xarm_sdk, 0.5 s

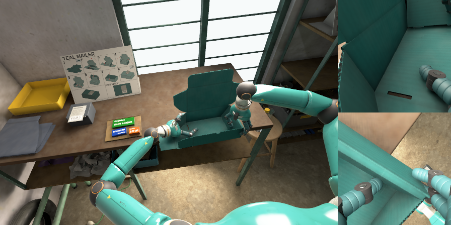R 532 -105 869, 1 -4 -100, -77 -64 2, 40, tips 0 -24 142, 12 31 145, -12 33 145. L 620 96 844, 41 -87 -29, -90 -34 -25, 67, tips 0 42 145, 12 -41 147, -12 -42 147. Base. Camera 31 228 1562, 69 -3 -72, -11 -99 -7
right.set_servo_cartesian([532.0, -105.2, 869.3, 179.0, -1.9, -49.9])
right.set_gripper_position(267)
right.move_thumb(0.0, -24.5, 142.3)
right.move_index(11.5, 31.1, 145.2)
right.move_middle(-11.5, 33.3, 145.0)
left.set_servo_cartesian([620.1, 95.8, 844.2, -138.6, -67.4, -108.4])
left.set_gripper_position(450)
left.move_thumb(0.0, 42.5, 145.4)
left.move_index(11.5, -41.3, 146.8)
left.move_middle(-11.5, -41.5, 147.2)
base.move(0.0, 0.0, 0.0)

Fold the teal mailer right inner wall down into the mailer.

right.set_servo_cartesian([565.3, -121.0, 860.6, 180.6, -19.5, -19.5])
right.set_gripper_position(246)
right.move_thumb(0.0, -22.4, 142.6)
right.move_index(11.5, 28.2, 145.4)
right.move_middle(-11.5, 31.1, 145.2)
left.set_servo_cartesian([620.5, 95.4, 830.2, -138.4, -65.6, -108.4])
left.set_gripper_position(475)
left.move_thumb(0.0, 48.6, 145.9)
left.move_index(11.5, -36.4, 145.8)
left.move_middle(-11.5, -41.1, 147.4)
base.move(0.1, 0.0, 0.0)
